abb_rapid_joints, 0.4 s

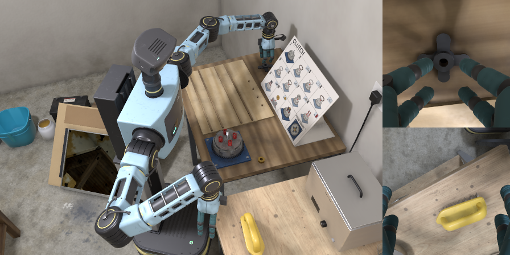R joints -6 93 33 123 -72 110 127, 340 -358 252, 0 0 -100, 0 100 0, 112, tips 19 -66 131, 19 66 131, -19 66 131, -19 -66 131. L joints 95 83 -105 57 -84 83 -95, 392 662 69, 0 -1 -100, 36 -93 1, 27, tips 18 22 131, 19 -22 131, -19 -22 131, -19 22 131. Torso joints 702. Base. Camera 511 -887 1335, -23 61 -76, 96 26 -8
T_ROB_R: MoveAbsJ [-5.8,93.2,32.7,122.9,-71.9,110.3,127.3], vmax, fine, tool0;
T_ROB_R: g_MoveTo 111.7;
T_ROB_R: Set_thumb [18.6,-65.9,131.1];
T_ROB_R: Set_index [18.6,65.8,131.2];
T_ROB_R: Set_middle [-18.6,65.8,131.2];
T_ROB_R: Set_ring [-18.6,-65.8,131.2];
T_ROB_L: MoveAbsJ [95.2,82.8,-104.7,57.1,-83.8,82.5,-95.3], vmax, fine, tool0;
T_ROB_L: g_MoveTo 27.1;
T_ROB_L: Set_thumb [18.5,21.6,131.4];
T_ROB_L: Set_index [18.6,-21.7,131.3];
T_ROB_L: Set_middle [-18.6,-22.0,131.0];
T_ROB_L: Set_ring [-18.6,22.3,131.2];
Set_torso [702.3];
Set_base [0.0,0.0,0.0];

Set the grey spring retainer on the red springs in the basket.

T_ROB_R: MoveAbsJ [-5.8,93.2,32.7,122.8,-71.8,110.2,127.3], vmax, fine, tool0;
T_ROB_R: Set_thumb [18.6,-65.8,131.2];
T_ROB_R: Set_index [18.6,65.7,131.2];
T_ROB_R: Set_middle [-18.6,65.7,131.2];
T_ROB_R: Set_ring [-18.6,-65.7,131.2];
T_ROB_L: MoveAbsJ [93.4,82.4,-105.4,56.2,-82.9,80.0,-95.9], vmax, fine, tool0;
T_ROB_L: g_MoveTo 27.3;
T_ROB_L: Set_index [18.6,-22.0,131.4];
T_ROB_L: Set_middle [-18.6,-21.9,131.0];
T_ROB_L: Set_ring [-18.6,21.8,131.1];
Set_base [0.1,0.0,0.0];
